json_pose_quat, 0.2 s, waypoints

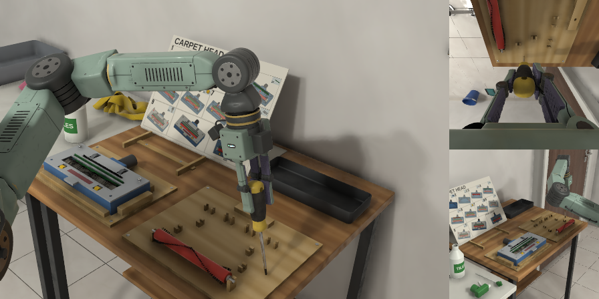R 670 -214 166, 0 -26 -97, 100 0 0, 31. Base. Camera 20 -667 706, 68 55 -48, 65 -76 4
{"arm": {"position": [0.670, -0.214, 0.166], "rotation": [0.091, 0.701, 0.702, -0.092], "gripper": 0.031}, "base": [0.000, 0.000, 0.000]}

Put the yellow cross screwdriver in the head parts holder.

{"arm": {"position": [0.671, -0.192, 0.154], "rotation": [0.091, 0.700, 0.702, -0.092], "gripper": 0.026}, "base": [0.000, -0.001, -0.001]}
